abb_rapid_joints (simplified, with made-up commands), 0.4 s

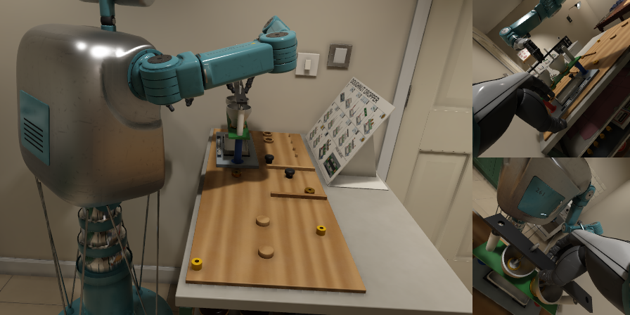R joints 110 26 -94 72 138 -94 -89, 473 -107 235, 1 2 -100, -74 67 1, 26, tips 15 25 124, 21 66 125, 4 66 125. L joints 18 22 -4 139 64 -84 -17, 388 103 142, 20 -37 -91, -44 79 -42, 54, tips 15 -12 125, 21 -81 126, 4 -82 125. Torso joints 300. Base. Camera -442 -932 532, 68 61 -41, 69 -72 7
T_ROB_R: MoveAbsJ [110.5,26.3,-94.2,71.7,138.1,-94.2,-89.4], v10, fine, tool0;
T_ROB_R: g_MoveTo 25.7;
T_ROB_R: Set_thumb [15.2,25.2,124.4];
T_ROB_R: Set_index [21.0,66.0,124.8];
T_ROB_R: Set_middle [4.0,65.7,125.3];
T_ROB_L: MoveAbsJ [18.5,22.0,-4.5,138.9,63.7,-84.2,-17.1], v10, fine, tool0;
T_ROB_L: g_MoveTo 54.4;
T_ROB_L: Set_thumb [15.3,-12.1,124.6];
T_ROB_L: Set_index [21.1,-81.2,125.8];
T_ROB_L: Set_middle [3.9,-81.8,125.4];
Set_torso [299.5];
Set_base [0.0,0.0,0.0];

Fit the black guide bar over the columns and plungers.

T_ROB_R: MoveAbsJ [110.9,26.6,-96.3,72.6,138.9,-92.6,-90.4], v30, fine, tool0;
T_ROB_R: g_MoveTo 10.8;
T_ROB_R: Set_thumb [18.3,58.1,112.2];
T_ROB_R: Set_index [20.7,47.6,118.1];
T_ROB_R: Set_middle [4.6,51.0,118.7];
T_ROB_L: MoveAbsJ [18.8,22.0,-4.4,139.2,63.8,-84.5,-16.7], v10, fine, tool0;
T_ROB_L: Set_thumb [15.6,-12.1,124.6];
T_ROB_L: Set_index [21.1,-81.4,125.8];
T_ROB_L: Set_middle [3.9,-81.8,125.3];
Set_torso [297.6];
Set_base [0.0,-0.1,0.0];
